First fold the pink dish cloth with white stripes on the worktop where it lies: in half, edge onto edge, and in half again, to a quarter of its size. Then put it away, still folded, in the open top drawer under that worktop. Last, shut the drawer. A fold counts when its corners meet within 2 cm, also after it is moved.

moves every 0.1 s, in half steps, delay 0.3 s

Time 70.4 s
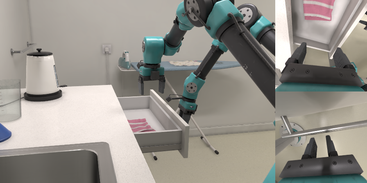C515 R558629578480598496481500598030 L515579534499600500594500534085

L504470435498486500500
L503482459500492498500
L502492482
hold
L500502500498500500500
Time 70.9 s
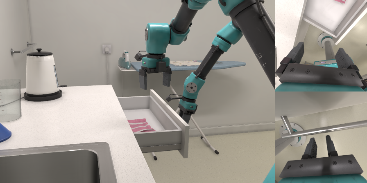C515 R559629578480598496481500598030 L517566507499600500586500550094

hold
L500500500
R496500499
R490500499
R481500496
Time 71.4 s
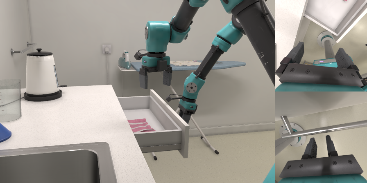C515 R559629578480598496481500598030 L517565505500600500586500552094

R473500495500500502500
R463500493
R455500492499500504500
R442502489499500506500
R436502488499500506500 L500500500
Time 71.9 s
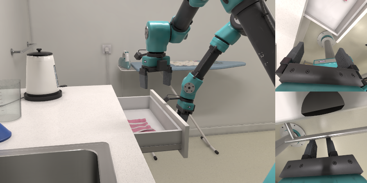C515 R555629577479598496481500598030 L517565505500600500586500552094

R432502486499500506500
R430502485499498508500
R430502485499498508500
R432502486499500506500
R432502486499500508500
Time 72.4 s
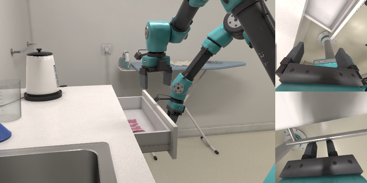C515 R540629574474597495481500598029 L518565505500600500586500552094

R432502486499500508500
R430502487499500508500
R430502487499500508500
R432502486499500508500
R432502486499500506500
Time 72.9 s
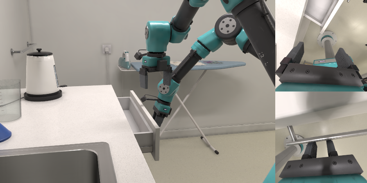C515 R521629570467594494481500598030 L518565505500600500586500552094

R434502486497500506500
R432502484497500508500
R436502486499500508500
R442502489501498506500
R448502490499498504500
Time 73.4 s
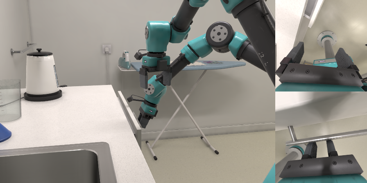C515 R503629567461592492481500598030 L518565505500600500586500552094

R454502490499500504500
R461502493
R463502493500500502500
R467502494500500502500
R475500495500500502500
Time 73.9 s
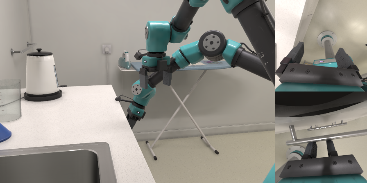C515 R488630564456589491481500598030 L518565505500600500586500552094

R481498496500500502500
R480498499
hold
R482498498500500502500 L498500500
hold
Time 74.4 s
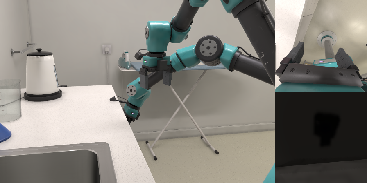C515 R482630562455589491481500598029 L518565505500600500586500552094

R480498499
hold
R482498498500500500506
R492498499502500498500
R508498501501498496518
R537496505501498494500 L500500498
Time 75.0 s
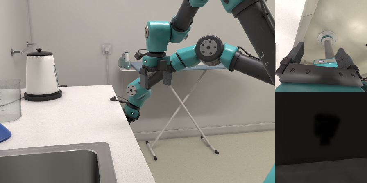C515 R482630562454588491481500598029 L518565505500600500586500552094

R566494516501500490521
R587484519502500488500 L500500500
R597470520504500485522
R595456520502500486500
R591444519502500484520 L500500500
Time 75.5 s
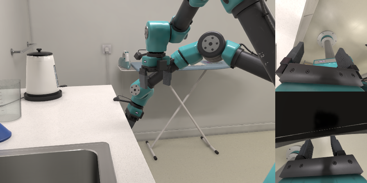C515 R491629564459591492481500598062 L517565505500600500586500552094

R581442516502500486500
R568448514502500488500
R548464510501500490500
R529476506501500494500
R514490502
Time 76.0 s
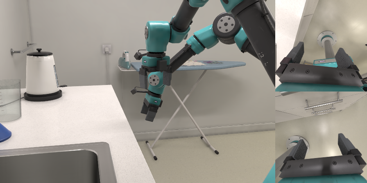C515 R514617569470595494481500598094 L517565505500600500586500552094

R504496501
hold
R500500500
hold
hold
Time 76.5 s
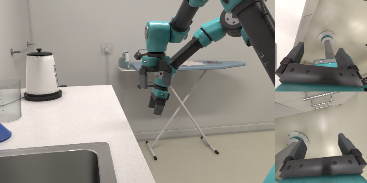C515 R521611570474597495481500598094 L517565505500600500586500552094

hold
hold
hold
hold
hold
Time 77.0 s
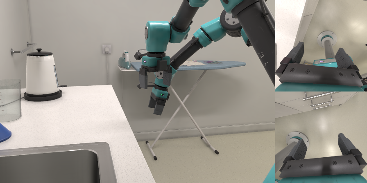C515 R521611570474597495481500598094 L517565505500600500586500552094

hold
hold
hold
hold
hold
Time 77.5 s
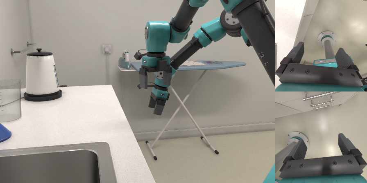C515 R521611570474597495481500598094 L517565505500600500586500552094

done
